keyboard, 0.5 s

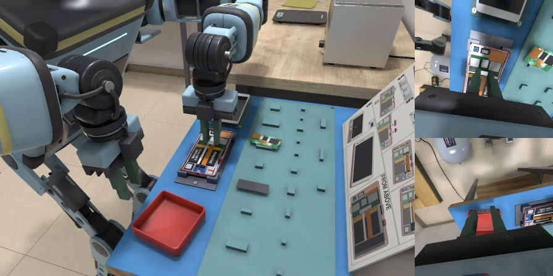R -157 399 386, 9 100 -3, 31 0 95, 29. L -7 433 565, 0 100 0, 95 0 -31, 15. Base. Camera 468, -2 61 79, 100 4 0

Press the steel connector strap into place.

L> f16 s1
